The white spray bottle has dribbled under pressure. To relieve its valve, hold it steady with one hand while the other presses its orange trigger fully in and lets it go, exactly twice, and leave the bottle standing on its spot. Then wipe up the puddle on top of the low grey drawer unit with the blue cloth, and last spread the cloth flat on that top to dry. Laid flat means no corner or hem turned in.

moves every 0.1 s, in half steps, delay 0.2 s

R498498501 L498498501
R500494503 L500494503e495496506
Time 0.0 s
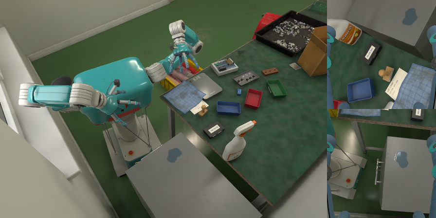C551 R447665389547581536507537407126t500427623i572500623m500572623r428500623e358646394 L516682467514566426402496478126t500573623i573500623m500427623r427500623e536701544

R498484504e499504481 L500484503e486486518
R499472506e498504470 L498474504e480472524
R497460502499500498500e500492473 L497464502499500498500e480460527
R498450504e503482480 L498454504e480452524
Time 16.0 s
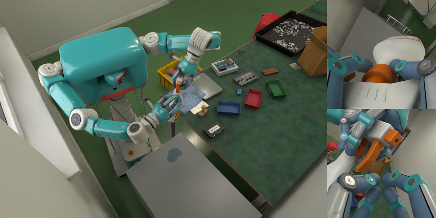C551 R503659395572488568569514429009t500489623i511500623m500511623r489500623e400681388 L508659414463590476457506590022t500522621i523500621m500486622r482500622e549653482

R509496533 Lt498479489i490495497m492536465r538497465
R506496533 Lt498479489i490495497m492536464r538497465
R506496533 Lt498479489i490495497m492537464r537497467
R506496533t500495503 Lt498479488i490495497m492536464r537497466
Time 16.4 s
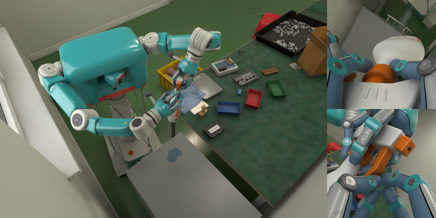C551 R505659401573488568569514429005t500493621i511500623m500511623r489500623e400683389 L508659415463590476457506590022t500522621i523500621m500486622r482500622e549653483

R508496531500498500500t500493504 Lt498479488i491495497m492536464r538497465
R505494528t500491505 Lt498479489i491495498m492536465r538497465
R505494524t500490505 Lt498479488i491494497m492536465r538497465
R502494520t500488506i501500501 Lt498479488i491494497m492536464r538497465
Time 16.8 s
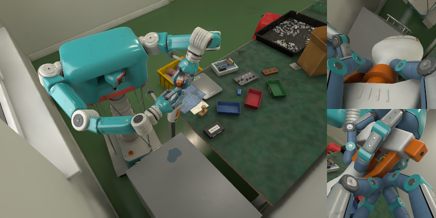C551 R506660404573487567569515429003t500495620i511500623m500511623r489500623e400684389 L509659415463590476457506590022t500522621i522500621m500487622r482500622e549653483

Rt500487507 Lt498479488i491494497m492536465r538497466
Rt500486507 Lt498479488i491494497m492535465r538497466
Rt500485507 Lt498479488i491494497m492535465r537497466
Rt500483507 Lt498479488i491495497m492535465r538497465
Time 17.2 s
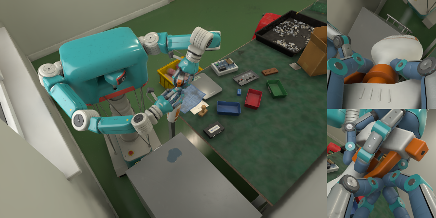C551 R506660404573487567568515429003t500495620i511500623m500511623r489500623e400684389 L509659415463590476457506590022t500522621i522500621m500487622r482500622e549653483

R503494525t500482508 Lt498479489i491495498m492535466r538497466
R504494529t500481508 Lt498478488i491495497m492535465r537497466
Rt500479508 Lt500476486i473500482m500532473r534500474
Rt500478509
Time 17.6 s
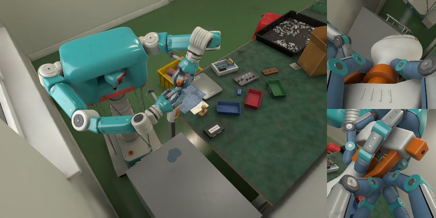C551 R506660405573487567568515428003t500495620i511500623m500511623r489500623e400684389 L509659415464590476457506590022t500523621i522500621m500487621r482500622e549653483

Rt500477509
Rt500475509
R502492523t500474509
R500492517t500473509
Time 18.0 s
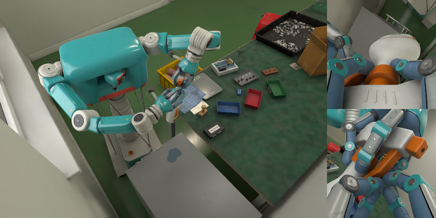C551 R507660405573487567568515428004t500494620i512500624m500511623r489500623e400685389 L508659415463590476457506590022t500523621i520500620m500488621r482500622e549653483

R497492510t500473509
R495494496t500473508
R490494483
R487492478
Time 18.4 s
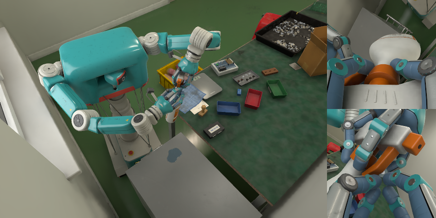C551 R506660403573487567568515429010t500487623i512500624m500511623r489500623e400684389 L508659415463590476457506590022t500523621i520500620m500488621r482500622e549653483

R488492477t500484504
R492492486t500490503
R496494501t500496502
R502494516t500500501
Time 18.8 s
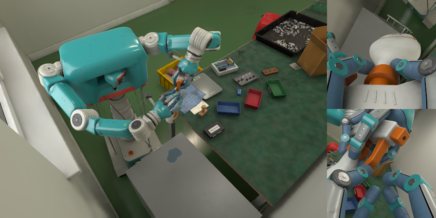C551 R504660397572488568569515429023t500475627i512500624m500511623r489500623e400681388 L508659415463590476457506590022t500523621i520500620m500488621r482500622e549653483

R505494528t500502500
R507494537t500504499
R508494539t500504499
R510494537t500502499
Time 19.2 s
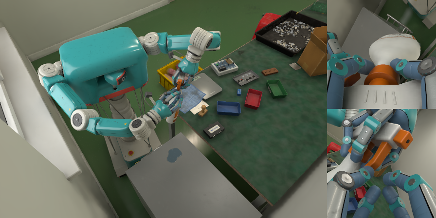C551 R505660400572488568569515429016t500482626i512500624m500511623r489500623e400683389 L508659415463590476457506590022t500523621i520500620m500488621r482500622e549653483

R510494537t500499501
R508494531
R506494525
R505494524t500490504
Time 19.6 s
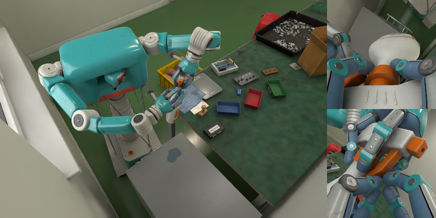C551 R506660405573487567569515429004t500494621i512500623m500511623r489500623e400684389 L509659415464590476457506590022t500523621i520500619m500488621r482500622e549653483

Rt500489505
Rt500488505
Rt500488506
R502494520t500487506 Li476500485m500531474
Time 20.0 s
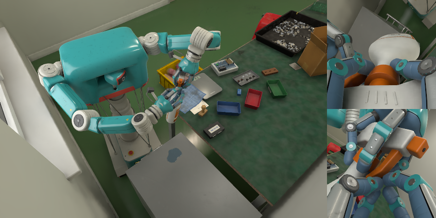C551 R506660405573487567568515429004t500494620i511500623m500511623r489500623e400685389 L509659415464590476456506590022t500523621i520500619m500488621r482500622e549653483

R500494514t500486506
R498494504t500485507i500500499
R493492487t500484507
R490492473i500500499
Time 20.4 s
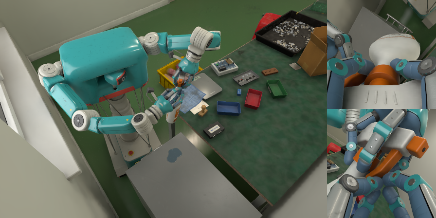C551 R506660403573487568569515429006t500492622i511500623m500511623r489500623e400684389 L508659415463590476457506590022t500523621i520500619m500488621r482500622e549653483

R488492467504500502500t500486505i500500501 L500494497498496501500
R489492464509500506500t500484504i504500501m500504500r496500500 L507494495498492501500
R493492466514502512500t500478500i513500500m500513500r487500500 L514496492500484500500
R496492471520504518500t500488497i517500500m500517500r483500500 L521500492501478502500
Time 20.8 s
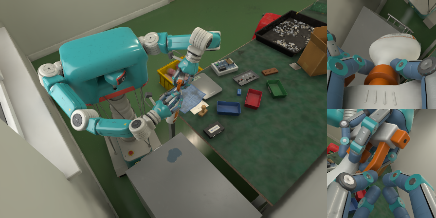C551 R504659395573487567568521430024t500476627i513500623m500513623r487500623e400682388 L509659414465590474453507588022t500523621i520500620m500488621r482500622e549653483

R498490477524506520500t500498496 L527502490501472502500
R502488482527506520500t500504497 L531502488500466500500
R503488483527506520500t500504499 L533502484500464500500
R503488483528506522500i501500500 L533502484500464500500
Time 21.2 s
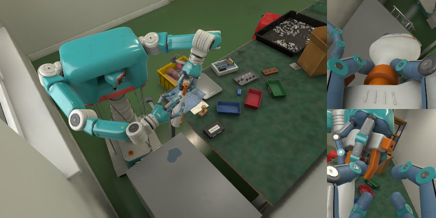C551 R504658390577486562562541433045t500469623i527500623m500527623r473500623e398680387 L515662411471590469437506577022t500523621i520500620m500488621r482500622e550653485

R503490483528506522500 L534502486500464500500
R501490484527506520500e492490489 L532502487498466501500
R501488484527506520500e489486488 L531504485498466501500
R503488483528506522500 L531504485500464500500
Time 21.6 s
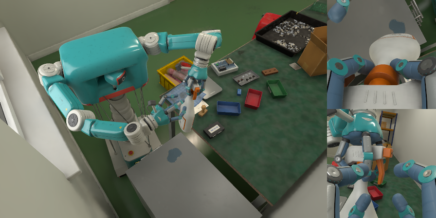C551 R505656386582487555550564441044t500471623i528500623m500529623r472500623e396679385 L523664406480591463418506557022t500523621i520500620m500488621r482500622e550653486

R503488483528506522500 L533502484500464500500
R503488483528506522500 L533502484500464500500
R501488484530506521500 L531502485499466498500
R501490484528506519500 L531502485499466498500
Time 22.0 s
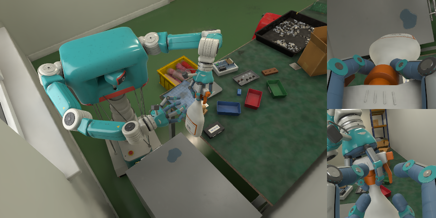C551 R507654381587490549535582455044t500471623i528500623m500529623r472500623e395675383 L531667402491591460405505532022t500523621i520500620m500488621r482500622e550653486

R501488484528504519500 L531502485500464500500
R500488486530504518500 L531502485500464500500
R500490486530506515500 L533506484500466500500
R497490485532506514500 L532508482500466500500
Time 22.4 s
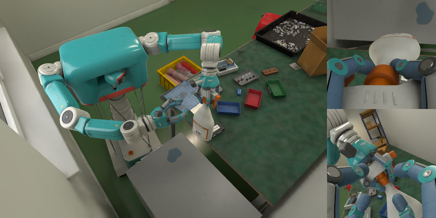C551 R507653377590492543521595475044t500471623i528500623m500529623r472500623e394672382 L539670398503592460400506506022t500523621i520500620m500488621r482500622e549653483

R498490487532504514500 L533510484501464502500
R496488488531504512500 L534510483501464502500
R496488488531506512500 L534510483503466500500
R495490486534506513500 L534512483503466500500
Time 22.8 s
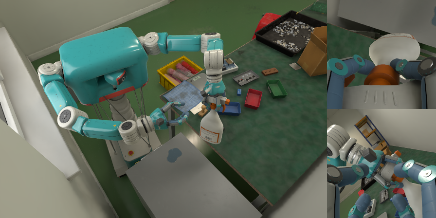C551 R508651373592492538510600498044t500471623i528500623m500529623r472500623e393670381 L547675393512593464402505479022t500523621i520500620m500488621r482500622e548654478

R497490485534504513500 L534512483501466502500
R498490487531504512500 L534512483501464502500
R498488487531506512500 L534510483501464502500
R495488486532506514500 L533512481503466500500
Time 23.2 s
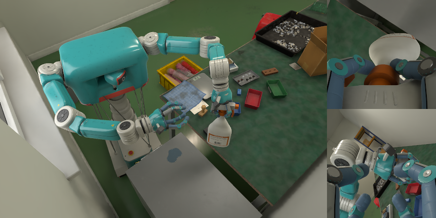C551 R507650369594492532500597524044t500471623i528500623m500529623r472500623e391668380 L556680388520594472412504453022t500522621i520500620m500488621r482500622e546655472

R495488486534504513500 L533512481503466500500
R496490488534504513500 L533512481501466502500
R498490487532506514500 L532512482501466502500
R496488488531506512500 L530516484503466500500
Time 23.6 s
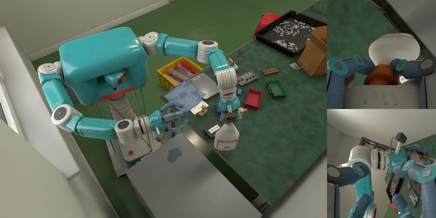C551 R507649365596494527492587548044t500471623i528500623m500529623r472500623e390664379 L564685384524595480427504432022t500522621i520500620m500488621r482500622e542656463

R496490488528504512500 L527522486502468499500
R496490491524502510500 L522526489500470500500
R497492495516502506500 L517528493500476500500
R496494498510502503500 L511526495499480498500
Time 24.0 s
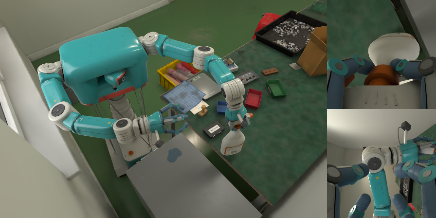C551 R507647362597498523487574566044t500471623i528500623m500529623r472500623e389660378 L571692380527596489446505416022t500522621i520500620m500488621r482500622e535658454

R498494501504502502500 L505516497499486498500
R498494504501500502500 L500506500499492498500
hold
L497490502
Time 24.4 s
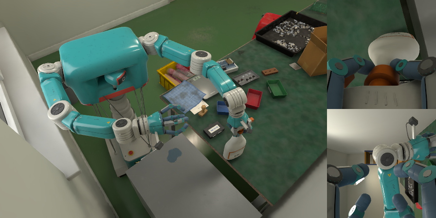C551 R507647361598498521486570570044t500471623i528500623m500529623r472500623e389659378 L573699379528596492456506410022t500522621i520500620m500488621r482500622e533660450

R497496502
L497488502499500498500
hold
hold
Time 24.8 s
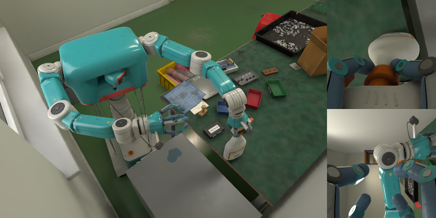C551 R507647361598499522485570570044t500471623i528500623m500529623r472500623e389659379 L573699379529596492457505410022t500522621i520500620m500488621r482500622e533660450

hold
hold
R496496505 L497486502
hold
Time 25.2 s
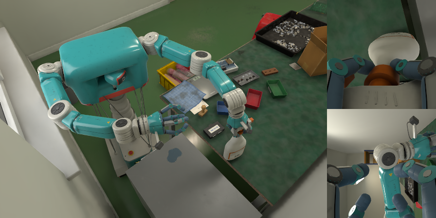C551 R507647361598499522486570570044t500471623i528500623m500529623r472500623e389659379 L573699379529595492457506410022t500522621i520500620m500488621r482500622e533660450

hold
hold
L497492502499498498500
L497494502
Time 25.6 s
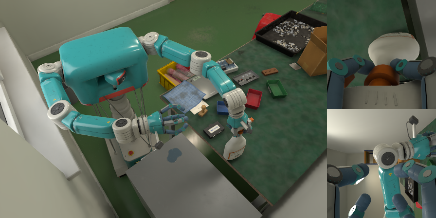C551 R507647361598499522486570570044t500471623i528500623m500529623r472500623e389659378 L573699379529595492457506410022t500522621i520500620m500488621r482500622e533660450

L497500502499496498500
L497504502
L497504502500496500500
L497502502500494500500
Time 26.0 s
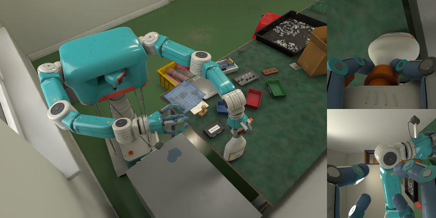C551 R507647361598499522486570570044t500471623i528500623m500529623r472500623e389659378 L573701379529595493459506409022t500522621i520500620m500488621r482500622e533661450

L497498502499496498500
L500502503t500481490i480499489m501525481r527499482
L503502500499502498500t500493497i493500497m500510495r510500495
L503502498500504497500t500501500i501500500m500499500r499500500
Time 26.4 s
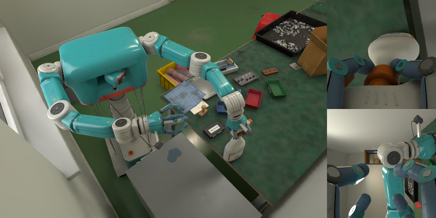C551 R507647362598498522486570570044t500471623i528500623m500529623r472500623e389659378 L573702379530595493461505408022t500523621i521500620m500488621r482500622e533662450

L503502498499504496500t500502500i502500500m500498500r498500500
L504502499498504494500t500503500i502500500m500498500r497500500
L507502500t500504500i503500500m500497499r496500500
L506500498499504496500t500514501i515500502m500478500r482500501
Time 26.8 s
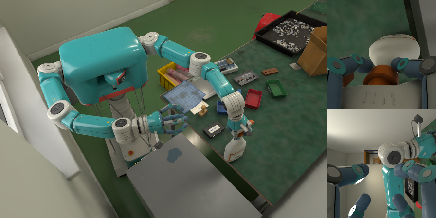C551 R507647362598498522486570570044t500471623i528500623m500529623r472500623e389659378 L574702378532594492459506409027t500525621i523500620m500484622r480500622e533662450

L502498496499504496500t500518502i525500503m500468500r476500501
L504496499499504496500t500513502i526500502m500469499r481500501
L503494500498502497500t500506500i521500499m500487500r490500500
Lt500501500i514500499m500499501
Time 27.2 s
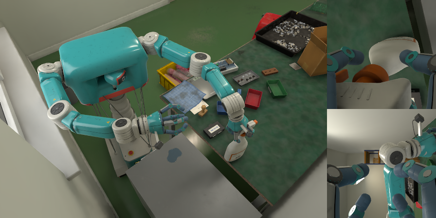C551 R507647362598498522486570570044t500471623i528500623m500529623r472500623e389659378 L575703377534593491457507410070t500541623i544500623m500458622r460500623e533662450

hold
Li495500501
Li487500501
Li487500501m500501500
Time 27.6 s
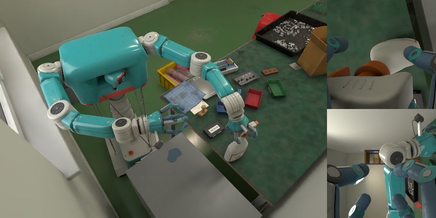C551 R507647362598498522486570570044t500471623i528500623m500529623r472500623e389659378 L576703377535593490457506410073t500543623i556500622m500456623r457500623e533662450

Li491500500
Li494500500
L501500502i495500500
hold
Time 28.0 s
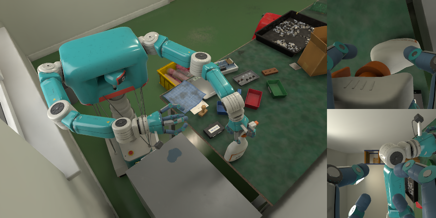C551 R507647362598498522486570570044t500471623i528500623m500529623r472500623e389659378 L576702377535593490457506410072t500543623i544500623m500457623r457500623e533662450

L498500501
hold
hold
L501496502t500504500i503500500m500496500r496500500
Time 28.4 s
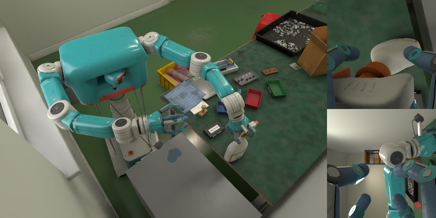C551 R507647362598498522486570570044t500471623i528500623m500529623r472500623e389659378 L576703377535593490457506410072t500543623i542500623m500457623r457500623e533662450

L501492502t500513500i513500500m500488500r488500500
L502486499499500498500t500520500i524500500m500481500r481500500
L504478499498498497500i524500499
L503468500496498498500i511500499
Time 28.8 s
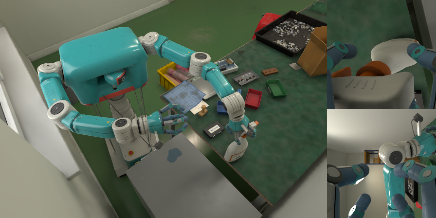C551 R507647362598498522486570570044t500471623i528500623m500529623r472500623e389659378 L576701377535593490457506410094t500554624i554500624m500447624r447500623e532662450

L503462500496498498500i501500500
L501454502495498496500i497500500
L495450503494498495500
L487444507
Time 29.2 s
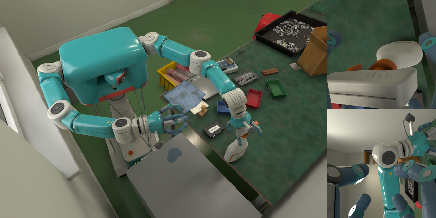C551 R507647362598498522486570570044t500471623i528500623m500529623r472500623e389659378 L577694376537592488458505409112t500563623i564500623m500438623r438500623e533658450

L484442509498500497500
L480444510
L481450511
L484462509
